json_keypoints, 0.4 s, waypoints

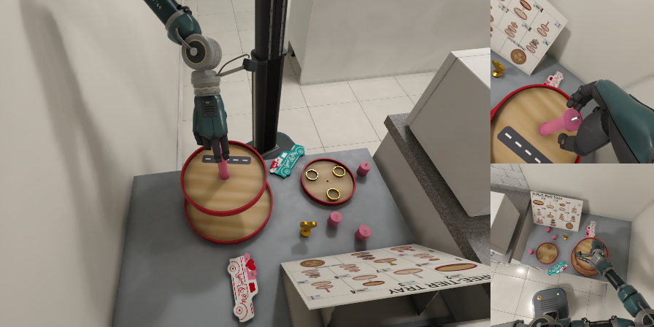R 390 -468 1064, -1 -1 -100, 92 -39 0, 45, tips 15 17 124, 24 77 125, 6 77 126, -10 41 64, -22 39 58. Base. Camera 791 -610 1579, -51 27 -81, 50 87 -3
{"arm": {"points": [390.9, -466.6, 1183.9, 360.4, -455.0, 1064.0, 420.1, -480.0, 1063.9], "thumb": [15.0, 16.9, 124.1], "index": [23.8, 76.6, 125.4], "middle": [6.1, 76.6, 125.5], "ring": [-9.7, 40.7, 63.6], "little": [-21.8, 39.3, 57.9]}, "base": [0.0, 0.0, 0.000]}

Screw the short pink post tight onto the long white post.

{"arm": {"points": [390.6, -469.7, 1184.9, 358.7, -470.1, 1064.8, 423.6, -470.2, 1065.1], "thumb": [14.9, 16.2, 124.1], "index": [23.8, 76.4, 125.4], "ring": [-9.7, 40.7, 65.6], "little": [-21.7, 39.3, 58.8]}, "base": [0.0, -0.1, 0.000]}
